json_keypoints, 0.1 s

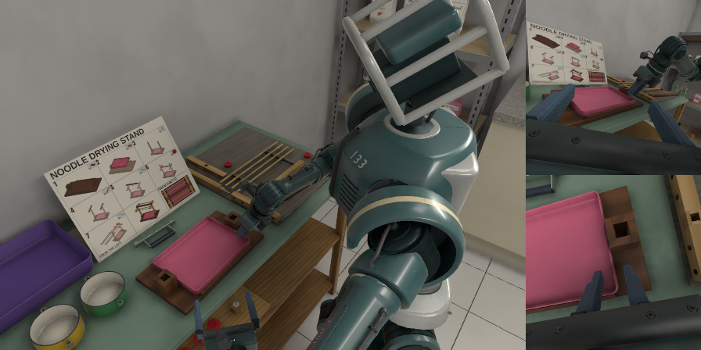R 401 -158 60, 43 -20 -88, -45 -89 -2, 31. L 387 146 123, 38 -92 12, -92 -39 -3, 110. Base. Camera 194 700 932, 13 -79 -60, -99 -16 -1
{"right": {"points": [349.2, -133.5, 165.6, 412.5, -134.9, 60.5, 389.6, -180.2, 59.6]}, "left": {"points": [341.6, 255.9, 108.2, 327.6, 120.8, 120.8, 447.3, 171.3, 125.2]}, "base": [0.0, 0.0, 0.000]}

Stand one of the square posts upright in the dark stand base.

{"right": {"points": [359.5, -163.0, 200.6, 428.0, -156.3, 97.8, 401.3, -210.1, 94.1]}, "left": {"points": [341.6, 255.9, 108.4, 327.5, 120.8, 120.9, 447.3, 171.2, 125.2]}, "base": [-0.1, 0.0, 0.000]}
